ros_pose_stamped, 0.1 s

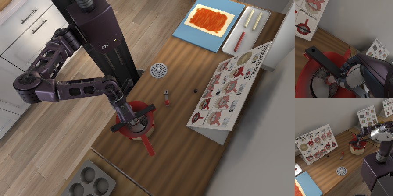R 515 -120 156, 0 -2 -100, 99 -11 0, 19, tips 12 22 104, 19 54 106, 6 54 105, -8 36 47, -18 35 43. Base. Camera 782 -94 883, -39 10 -92, 56 82 -14
pose: {position: {x: 0.5148, y: -0.1203, z: 0.1556}, orientation: {x: 0.744, y: 0.668, z: -0.007, w: 0.007}}
gripper: {position: 0.0192}
thumb: {thumb_x: 0.0125, thumb_y: 0.0224, thumb_z: 0.1042}
index: {index_x: 0.0190, index_y: 0.0539, index_z: 0.1060}
middle: {middle_x: 0.0055, middle_y: 0.0544, middle_z: 0.1054}
ring: {ring_x: -0.0084, ring_y: 0.0361, ring_z: 0.0471}
little: {little_x: -0.0184, little_y: 0.0353, little_z: 0.0428}
base: {forward: 0.0000, left: 0.0000, turn_left: 0.000}

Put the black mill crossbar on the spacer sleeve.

pose: {position: {x: 0.5152, y: -0.1204, z: 0.1576}, orientation: {x: 0.744, y: 0.668, z: -0.006, w: 0.006}}
gripper: {position: 0.0045}
thumb: {thumb_x: 0.0145, thumb_y: 0.0375, thumb_z: 0.1001}
index: {index_x: 0.0180, index_y: 0.0452, index_z: 0.1034}
middle: {middle_x: 0.0052, middle_y: 0.0483, middle_z: 0.1032}
ring: {ring_x: -0.0086, ring_y: 0.0355, ring_z: 0.0466}
little: {little_x: -0.0179, little_y: 0.0349, little_z: 0.0428}
base: {forward: -0.0001, left: 0.0000, turn_left: 0.000}
